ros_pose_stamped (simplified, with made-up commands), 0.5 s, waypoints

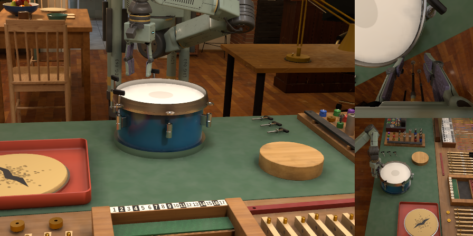R 537 -106 180, 0 0 -100, -49 -87 0, 48. Base. Camera 2031 -313 554, -92 21 -33, 20 98 4
pose: {position: {x: 0.5371, y: -0.1064, z: 0.1804}, orientation: {x: -0.968, y: 0.251, z: 0.000, w: 0.002}}
gripper: {position: 0.0483}
base: {forward: 0.0000, left: 0.0000, turn_left: 0.000}

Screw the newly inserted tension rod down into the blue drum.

pose: {position: {x: 0.5016, y: -0.0860, z: 0.1802}, orientation: {x: -0.968, y: 0.251, z: 0.000, w: 0.000}}
